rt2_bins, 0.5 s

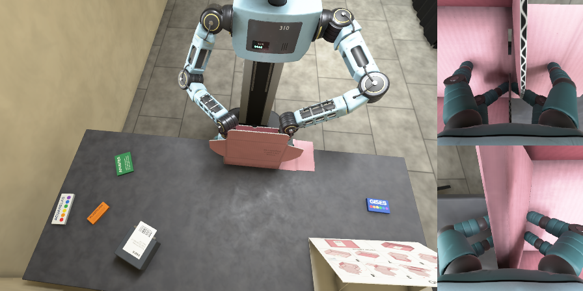R 416 -142 758, 0 0 -100, 0 100 0, 33, tips 19 -18 109, 19 30 114, -19 30 114, -19 -21 109. L 421 96 766, 10 0 -99, -1 100 0, 112, tips 18 67 130, 19 -67 131, -19 -6 125, -19 7 125. Base. Camera 961 -89 1807, -47 -8 -88, -12 99 -3

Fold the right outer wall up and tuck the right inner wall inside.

0 128 124 128 128 128 128 188 128 129 128 128 128 128 128 128 128 128 134 128 128 128 128 128 128 128 20 128 128 128 128 128 128 128 128 128 128 128 128 128 128 128
